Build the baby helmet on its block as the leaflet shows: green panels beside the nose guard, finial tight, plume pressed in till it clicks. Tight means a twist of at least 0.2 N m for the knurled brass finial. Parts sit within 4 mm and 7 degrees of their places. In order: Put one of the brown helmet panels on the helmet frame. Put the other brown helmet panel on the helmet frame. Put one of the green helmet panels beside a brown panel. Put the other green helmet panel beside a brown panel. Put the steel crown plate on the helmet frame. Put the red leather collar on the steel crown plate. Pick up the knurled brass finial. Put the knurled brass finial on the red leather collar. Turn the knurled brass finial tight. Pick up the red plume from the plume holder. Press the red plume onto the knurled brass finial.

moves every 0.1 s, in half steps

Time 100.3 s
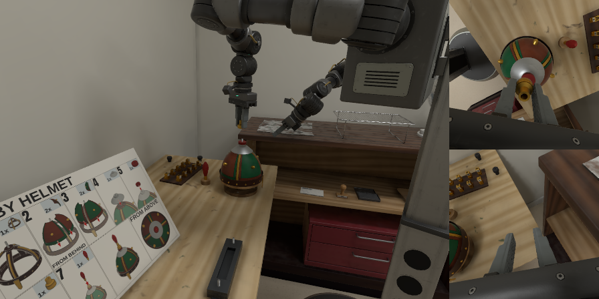C520 R561588554439572534549500587029e644520586 L518565495500600500442500582025e493471445

L515516527502472501500
L509518519502476501500
L507520512500480500500
L504524507500488500500
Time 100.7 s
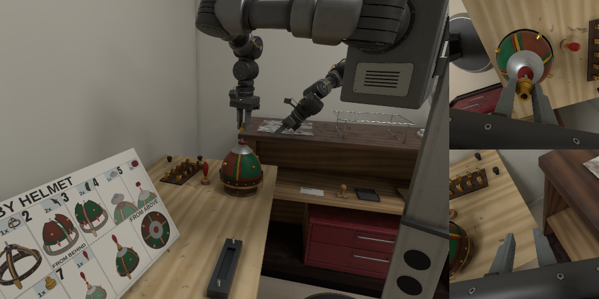C520 R561588554439572534549500587029e644520586 L520569499500600500430500571025e495475449

L502526507500494500500
L503520503
hold
L500498500
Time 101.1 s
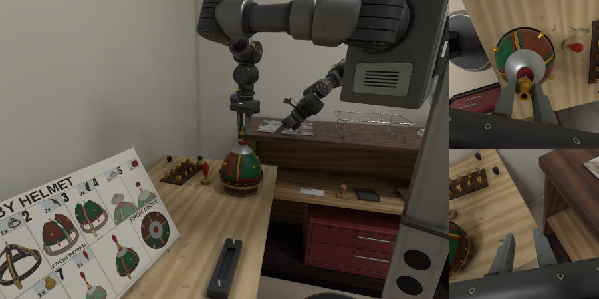C520 R561589554439572534549500587029e644520586 L520573500500600500429500570025e496478451

hold
hold
hold
L498508501
L498514501500498500500
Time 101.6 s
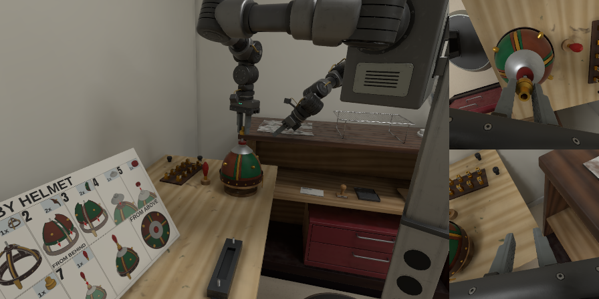C520 R561588554439572534549500587029e644520586 L520573500500600500429500570025e496478451

L498516499
L498512499
L500510500
L500508500
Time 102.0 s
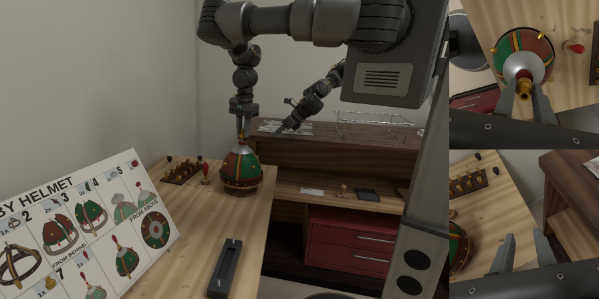C520 R561588554439572534549500587029e644520586 L520576500500600500428500570025e496481451

L500506500
L500506500
L500506500
L501506498
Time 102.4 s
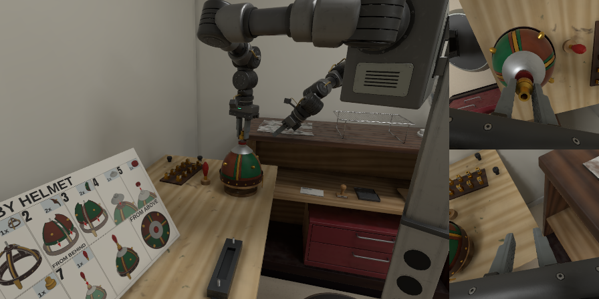C520 R561588554439572534549500587029e644520586 L520577500500600500428500570025e496482451

L501506498
L501508498
L500510500
L500510500
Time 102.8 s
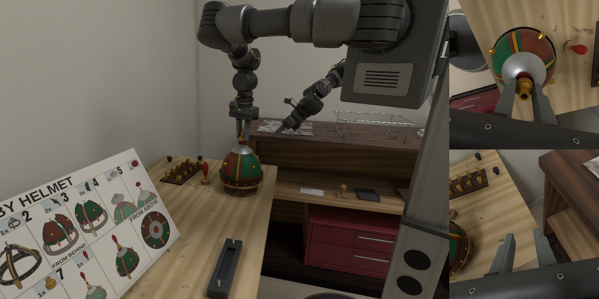C520 R561588554439572534549500587029e644520586 L520579500500600500428500570025e496483451

hold
hold
R488502492494502505507 L500504500500542500500e501488504
R478504483489504509500 L500504500500586500500
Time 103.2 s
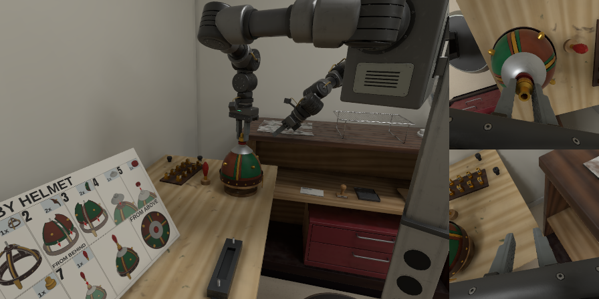C520 R560588553439572533549501587030e643521586 L520579500500600500435500576025e496482452

R474508467483506514500e490514491 L500504500500608500500
R477508453480508517500e488520486 L500504500500610500500
R480510442477510520500e485532481 L500504500500610500500
R484512435474510523500 L500504500500610500500
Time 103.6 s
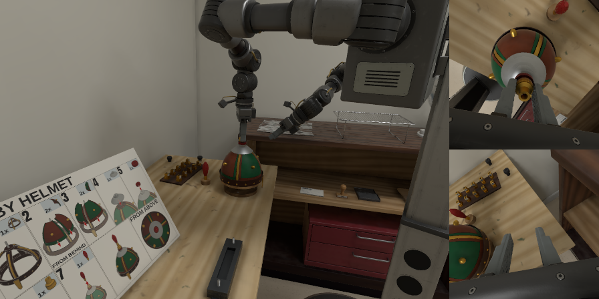C520 R556590544433569527553519583036e641525584 L520579500500600500506500600025e498477453

R486512437472510525500 L500504500500610500500
R486510442472512525500 L500504500500610500500e511476512
R488510444472512525500 L500504500499610502500
R489510447473512525500 L499504502499610502500
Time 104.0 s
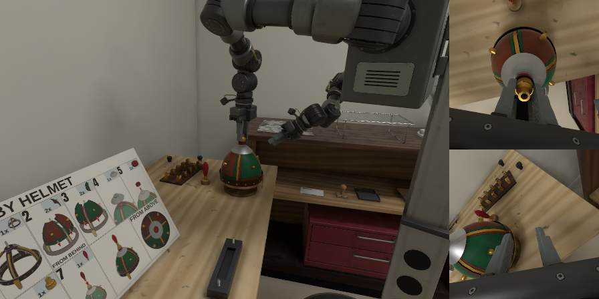C520 R554593531424562520554544572036e639537576 L520579500500600501574500568025e499472455

R488510450473512525500e498558453 L499504502500610500500e508494509
R489508453472512525500 L501504502500612500500
R488508457472512525500 L501504502499612502500e505500506
R489508461472512525500 L501504502499610502500e501504502
